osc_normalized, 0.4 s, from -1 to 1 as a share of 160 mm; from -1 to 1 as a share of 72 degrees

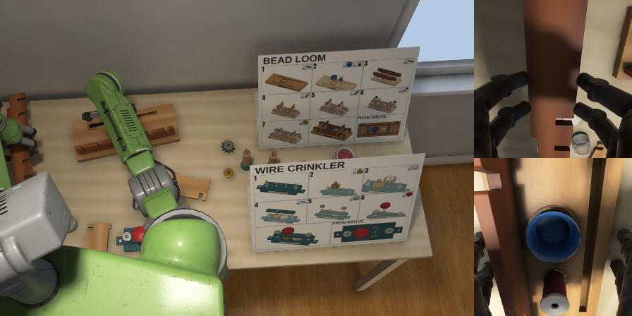R 580 17 25, 0 0 -100, 99 17 0, 126, tips 19 -74 147, 18 75 147, -18 74 146, -18 -74 146. L 497 281 119, 0 -2 -100, 17 -99 2, 47, tips 18 31 146, 18 -32 146, -18 -32 146, -18 31 146. Base. Camera -103 -269 1469, 37 -2 -93, -6 -100 0

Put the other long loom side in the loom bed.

[-0.010, -0.062, 0.352, 0.062, -0.065, 0.105, -0.66, 0.000, 0.088, -0.004, 0.000, -0.091, -0.004, 0.000, -0.103, 0.003, 0.000, 0.092, -0.001, 0.019, -0.498, 0.034, -0.161, 0.001, -0.101, 0.49, 0.000, 0.000, 0.000, 0.000, 0.000, 0.000, 0.000, 0.000, 0.000, 0.000, 0.000, 0.000, 0.000, 0.000, 0.000]
